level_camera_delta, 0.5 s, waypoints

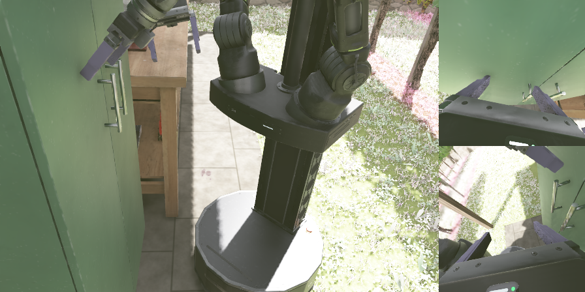R -99 355 929, 23 68 -69, -97 22 -10, 110. L -244 319 733, -65 76 0, 14 12 98, 110. Camera 1502, 3 58 81, 100 -6 0

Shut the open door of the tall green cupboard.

R500500500 L575500512500501500500
